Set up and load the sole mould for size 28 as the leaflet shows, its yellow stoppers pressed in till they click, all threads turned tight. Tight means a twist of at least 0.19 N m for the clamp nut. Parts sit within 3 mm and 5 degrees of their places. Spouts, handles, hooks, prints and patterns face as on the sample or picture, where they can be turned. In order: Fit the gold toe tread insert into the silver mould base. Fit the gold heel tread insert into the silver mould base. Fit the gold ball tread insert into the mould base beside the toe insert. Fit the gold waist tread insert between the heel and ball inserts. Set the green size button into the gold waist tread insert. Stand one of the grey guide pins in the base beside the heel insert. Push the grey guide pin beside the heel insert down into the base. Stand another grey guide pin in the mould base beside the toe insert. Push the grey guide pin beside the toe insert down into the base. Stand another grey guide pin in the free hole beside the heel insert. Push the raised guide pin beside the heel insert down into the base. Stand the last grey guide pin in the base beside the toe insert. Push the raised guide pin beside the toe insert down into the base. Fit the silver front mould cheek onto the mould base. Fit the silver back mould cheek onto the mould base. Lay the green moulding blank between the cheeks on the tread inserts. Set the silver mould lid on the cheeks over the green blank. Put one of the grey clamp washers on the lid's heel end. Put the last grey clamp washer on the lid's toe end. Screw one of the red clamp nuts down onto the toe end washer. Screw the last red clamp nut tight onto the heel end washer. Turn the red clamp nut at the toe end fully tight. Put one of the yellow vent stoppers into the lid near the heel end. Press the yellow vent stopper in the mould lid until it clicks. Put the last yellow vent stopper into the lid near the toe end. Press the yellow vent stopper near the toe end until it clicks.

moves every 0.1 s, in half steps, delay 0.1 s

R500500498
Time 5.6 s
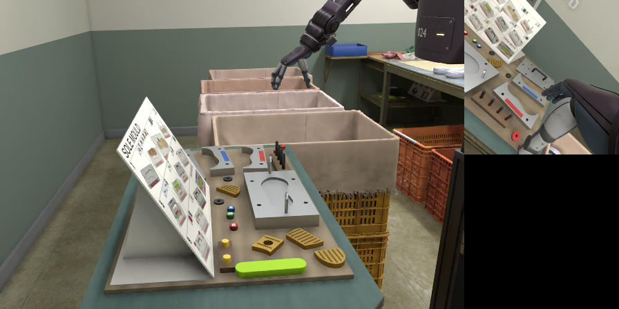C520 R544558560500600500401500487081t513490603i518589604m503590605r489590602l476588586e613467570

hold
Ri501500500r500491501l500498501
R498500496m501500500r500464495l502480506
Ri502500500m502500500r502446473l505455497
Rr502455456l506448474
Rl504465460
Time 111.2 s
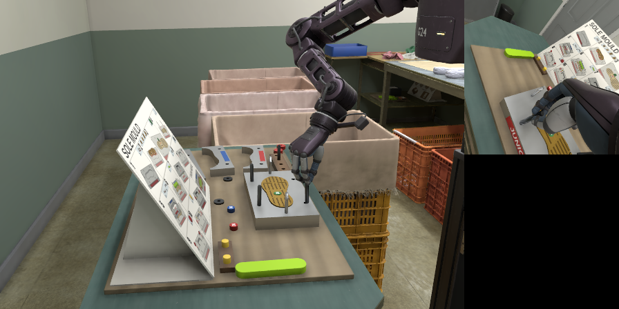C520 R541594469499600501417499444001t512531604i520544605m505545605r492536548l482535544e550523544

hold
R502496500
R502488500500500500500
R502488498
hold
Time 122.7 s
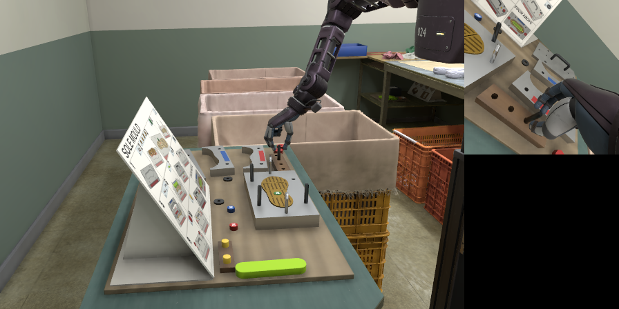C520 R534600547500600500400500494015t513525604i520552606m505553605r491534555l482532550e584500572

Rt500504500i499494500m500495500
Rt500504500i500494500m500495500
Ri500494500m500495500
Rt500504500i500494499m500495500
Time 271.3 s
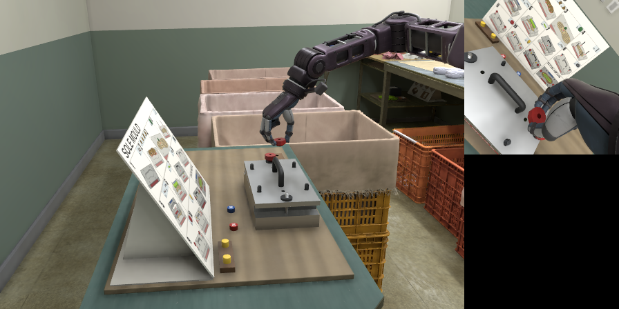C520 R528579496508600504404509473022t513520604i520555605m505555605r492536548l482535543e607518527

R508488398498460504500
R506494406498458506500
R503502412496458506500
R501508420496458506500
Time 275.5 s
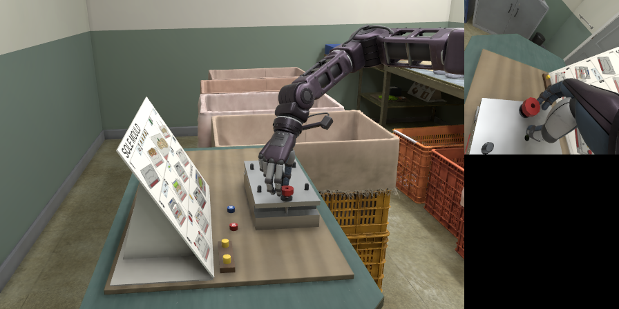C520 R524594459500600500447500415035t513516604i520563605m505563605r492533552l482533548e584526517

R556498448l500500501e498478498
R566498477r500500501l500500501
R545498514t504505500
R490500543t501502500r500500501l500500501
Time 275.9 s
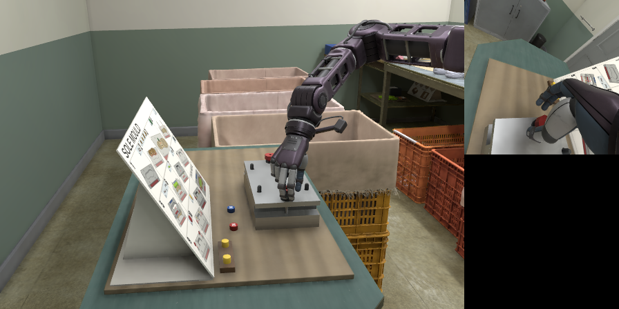C520 R533594455499600500446500416035t513515605i520562605m505562605r492533554l482533549e586523518

R446500548
R434500519m499498500r500501501
R455502484m499495499
R510500453m500499500
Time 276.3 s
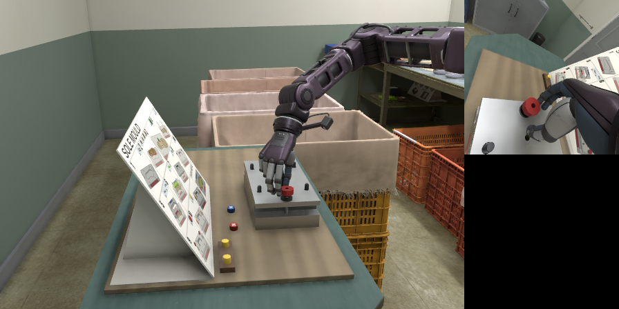C520 R524594459500600500447500415034t513516605i520563605m505563605r492533555l482533550e583526516

R556498448r500500501
R568498478e523480514
R545498514
R488500543
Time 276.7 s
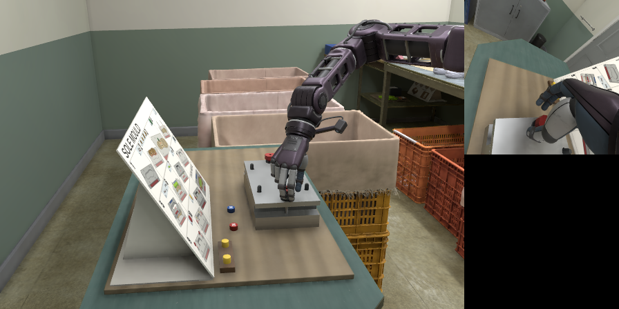C520 R533594455499600500447500415035t512515605i520563605m506563605r492533555l482533550e586523518

R446500548
R434500519
R457502482m499496499
R512500453
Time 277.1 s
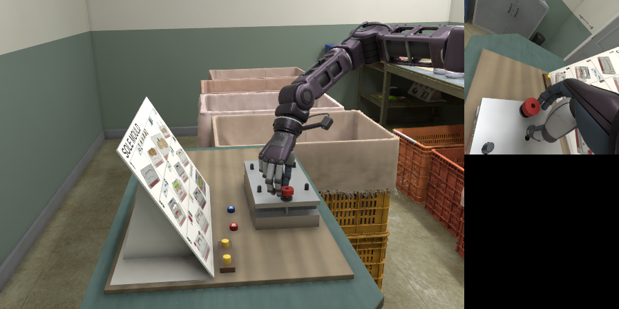C520 R524595459500600500447500415034t513516605i520563605m506563605r492533555l482533550e583525516

R554498448e498476498
R566496479
R545498514m500501500
R490500543
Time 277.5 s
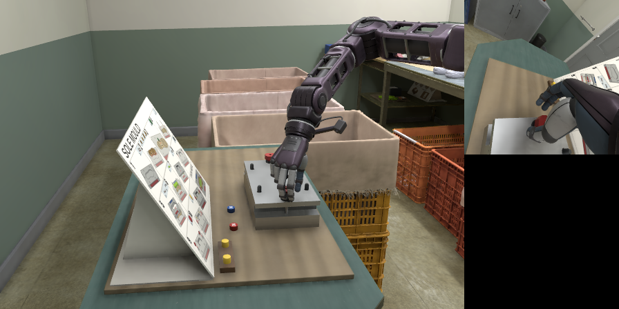C520 R533594455499600500446500416035t512515605i520562605m505562605r492533555l482533550e586522518

R446502548
R434500519
R457502482m500496500
R512500453e475484482
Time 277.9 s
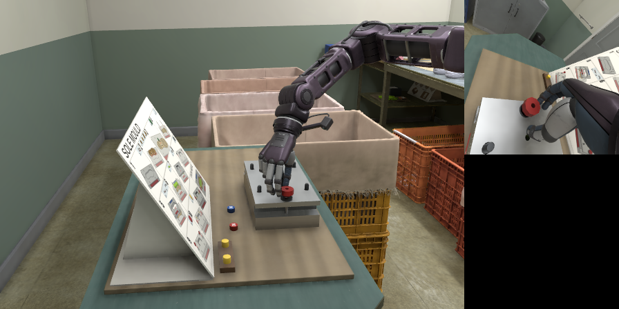C520 R524595459500600500447500415035t513516605i520563605m505563605r492533555l482533550e583524516

R554498448e498472498
R566496477e525478516
R545496514e532494521
R490500545
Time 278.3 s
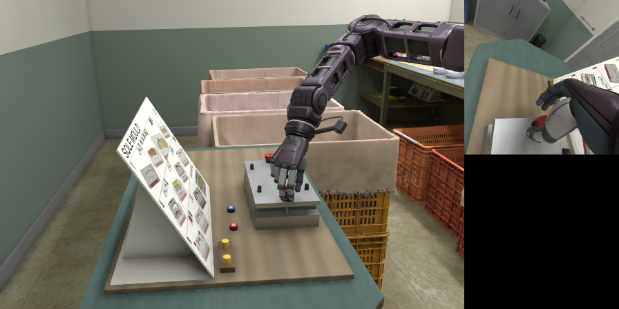C520 R533594455499600500446500416035t512515605i520563605m505562605r492533555l482533550e585521517

R450500548
R458502517
R491502483m499495499
R514500473m500499500
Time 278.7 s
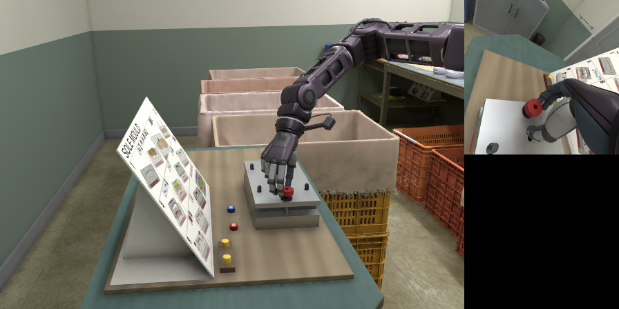C520 R527595459500600500447500415035t513516605i520564605m505563606r492533555l482533550e584522517

Ri500498500
Ri500499500
Ri500501500
R500500498i500501500
R488500497
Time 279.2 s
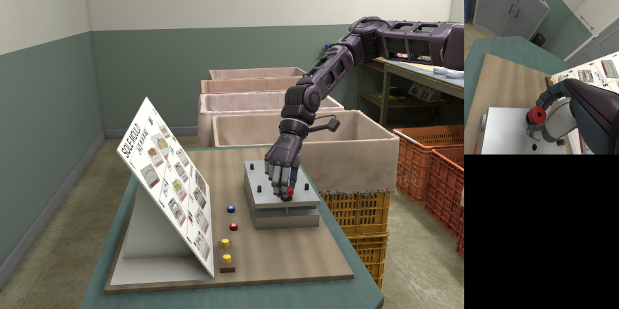C520 R528594457500600500447500415034t513516605i520563605m506563606r492533555l482533550e584522517

R466498499
R477498488
R523500468
R559498469
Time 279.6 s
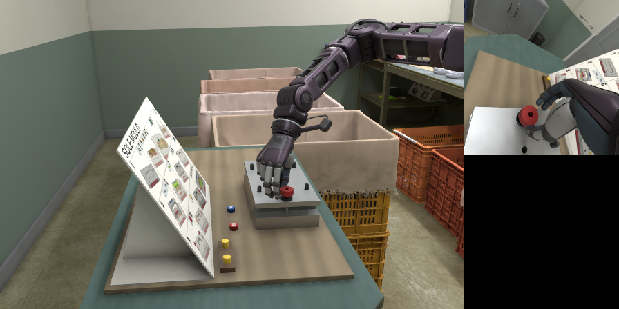C520 R525595456500600500447500415037t509513605i520563605m506563606r492533555l482533550e581522515

R562498497498500500500
R520498530t503505500
R466502551
R437500535
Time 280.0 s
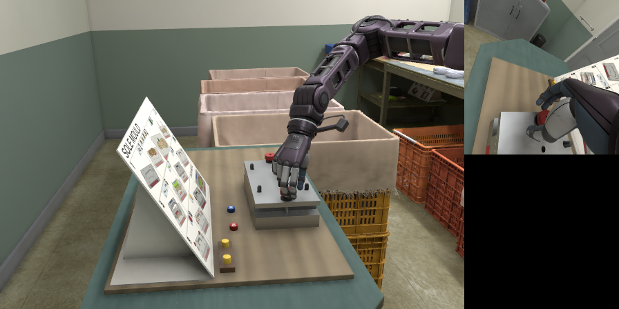C520 R530594458500600499447499415036t513516605i520563605m506567606r492533555l482533550e586522518

R442502499t500499500m499496499
R483500464t500499500i499496500
R537500445i500499500
R565498461
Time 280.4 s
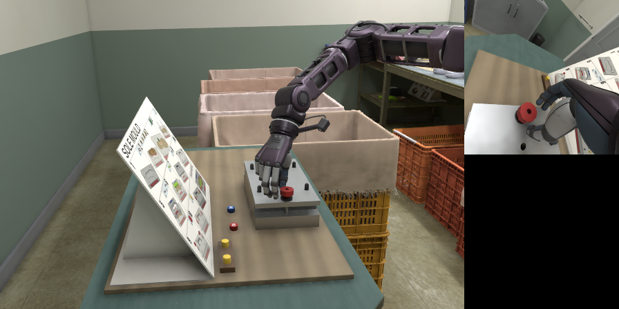C520 R525595456500600500447500415037t509513605i520563605m505563605r492533555l482533550e582522515

R563498495t504503500
R520498530t503505500
R464500551t501502500
R437500535t500501500
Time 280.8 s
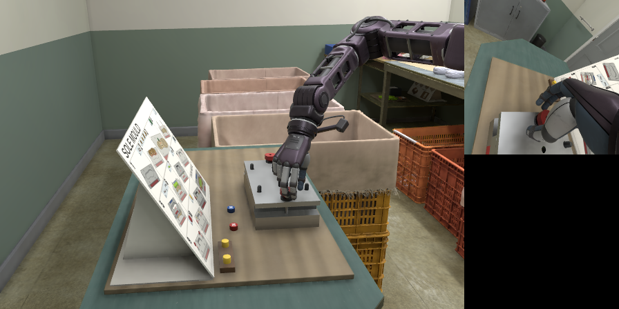C520 R530594458500600499447499415036t513516605i520563605m506567606r492533555l482533550e586522518

R440502499e464506475
R483500464i499496500
R537498445i500499500
R567496461e515486509
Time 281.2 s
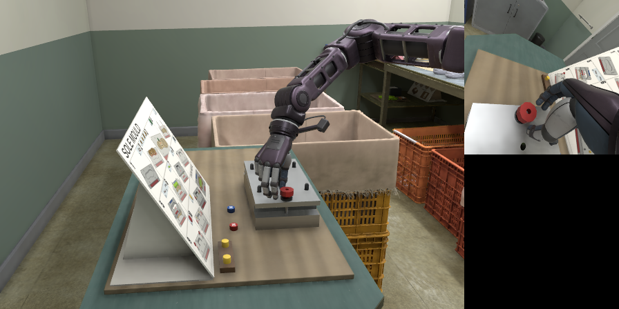C520 R525595456500600500447500415037t509513605i520563605m505563605r492533555l482533550e581521515

R563498495e540502527
R519500532t504505500
R464500551t501501500
R437500535
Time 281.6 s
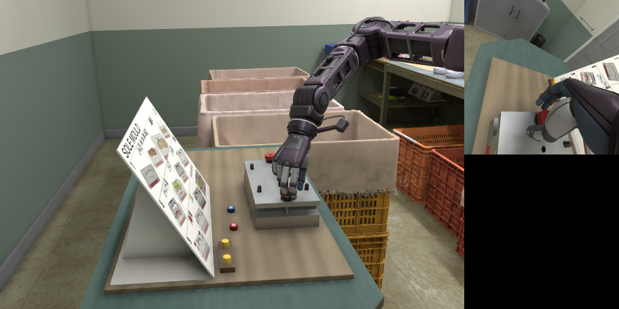C520 R528594460500600499447499415037t513516605i521566606m506566606r492533555l482533550e586523518

R442502499
R483502464
R537500445
R566496459e511472507
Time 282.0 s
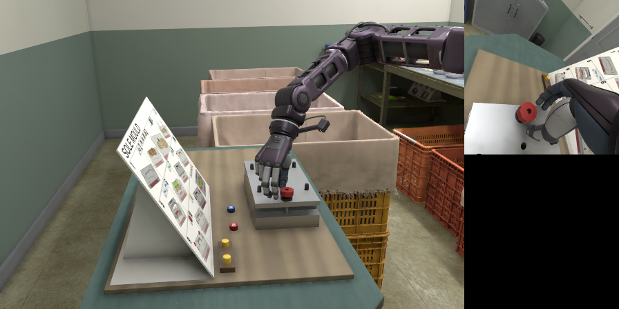C520 R525595456500600500447500415038t509513605i520563605m505563605r492533555l482533550e582523515

R563496495e527480516
R520498530t503505500e529496518
R464502551
R437502535t500501500
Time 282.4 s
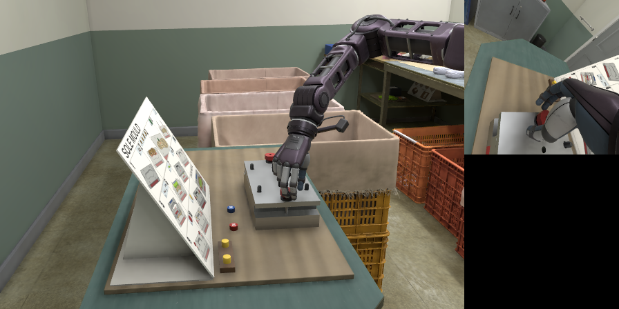C520 R530594458500600499447499415036t513516605i520563605m506567606r492533555l482533550e586522518

R442502499
R485500465
R537498445
R565498461
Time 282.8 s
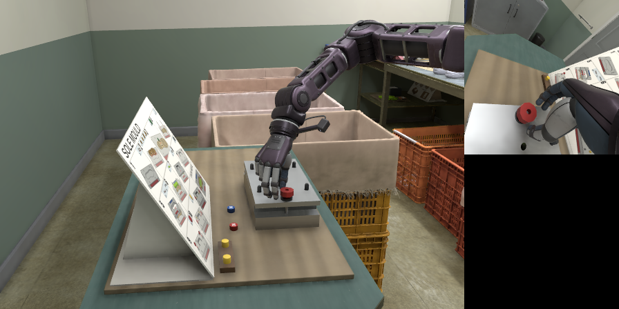C520 R525595456500600500447500415037t509513605i520563605m505563605r492533555l482533550e581522515

R562498497e538500525
R518498530t504505500
R464502551t501501500
R435500535
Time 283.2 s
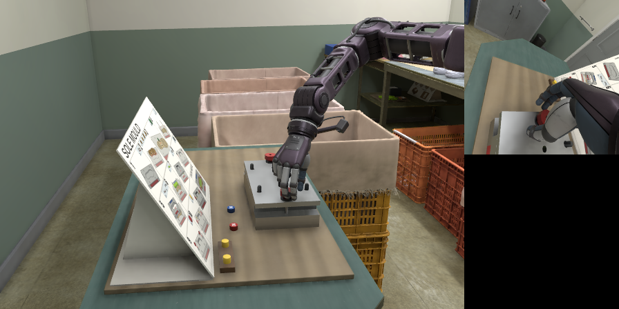C520 R530595458500600499447499415037t513516605i520563605m506567606r492533555l482533550e586523518

R440502499
R485500465
R539498445
R555496462e506476502
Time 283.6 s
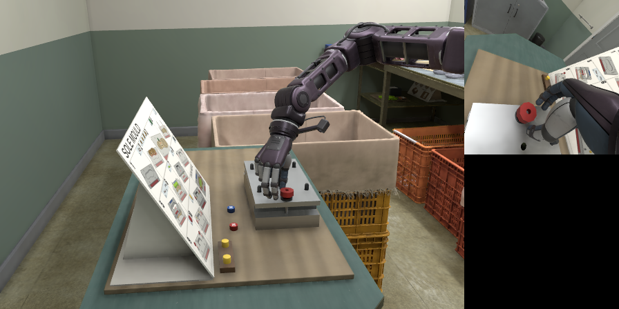C520 R525595456500600500447500415037t509513605i520563605m505563605r492533555l482533550e582523515

R528498498e513486509
R494498522t503506500
R486500519t501502500
R495502508
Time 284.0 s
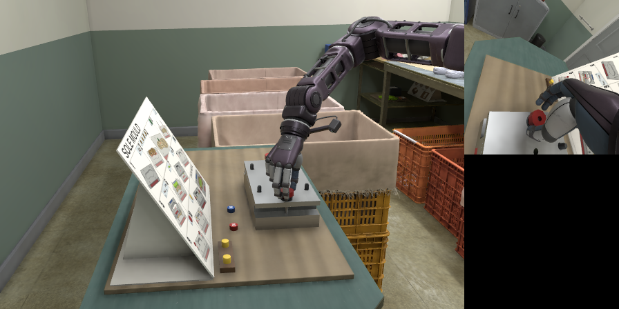C520 R528595457500600499446499416034t513516605i520563605m505563605r492533555l482533550e584522517

hold
hold
R480498498
R466500497502500500500
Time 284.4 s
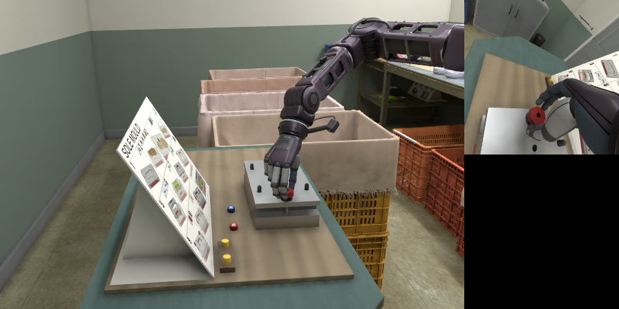C520 R527595457500600499447499415034t513516605i520563605m505563605r492533555l482533550e583522516

R498500480
R545500464e502476500
R566498481e525476516
R547498512e532490521
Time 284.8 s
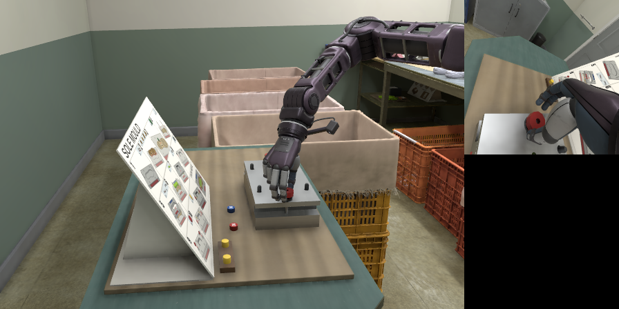C520 R531595454500600500447500415036t512514605i520563605m505563605r492533555l482533550e583520516

R490498543
R446502548
R434500519
R457500482
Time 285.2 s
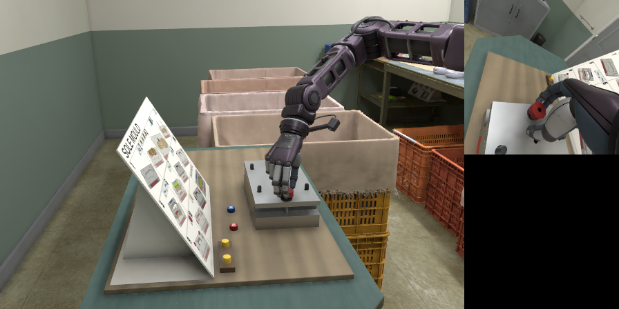C520 R525595461500600500447500415036t513516605i521565606m505564606r492533555l482533550e584523517

R512500453
R552500450e504486502
R544496480
R511496511
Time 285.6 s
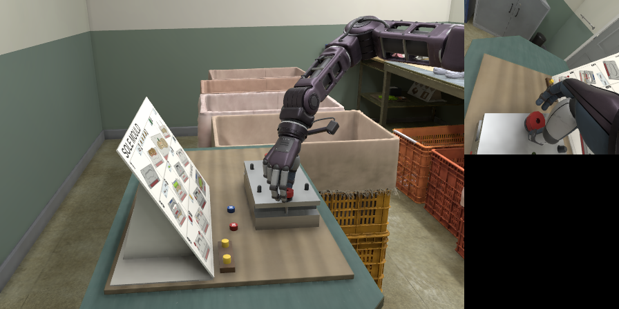C520 R530595454500600500447500415037t511514605i520563605m505563605r492533555l482533550e582521516

R488498523
hold
hold
R502498498
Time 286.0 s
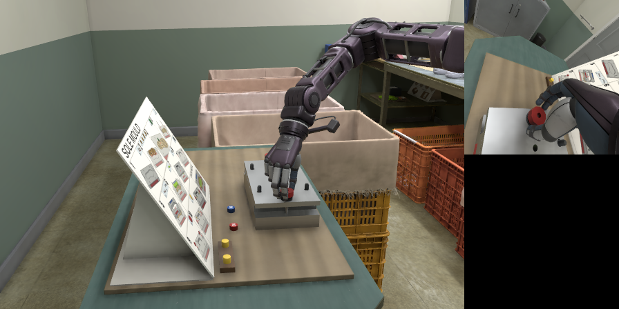C520 R528595457500600500447500415034t513516605i520563605m505563605r492533555l482533550e584522517

R502498498
R502500498500498500500t500499500
R500502498500494500500
hold
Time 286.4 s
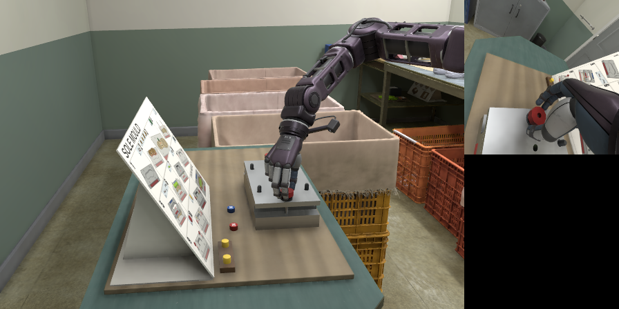C520 R528595457500600500448500415035t513515605i520563605m505563605r492533555l482533550e584523517

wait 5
R502500498
hold
hold
Rt500506500i500495500m500495500
R500500498
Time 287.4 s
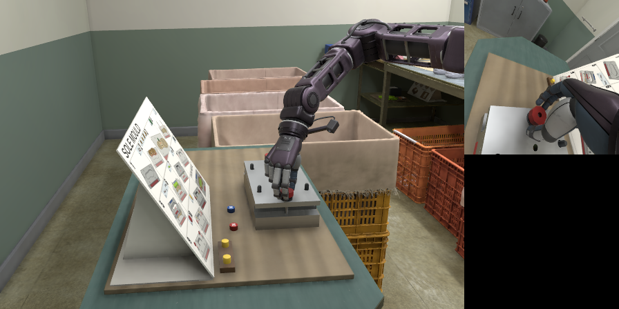C520 R528595457500600500449500414035t513515605i520563605m505563605r492533555l482533550e584523517

Rt500506500i500495500m500495500
R500500498500498500500t500506500i500494500m500495500
Rt500501500i500495500m500495500
Rt500502499i500499499m500499499
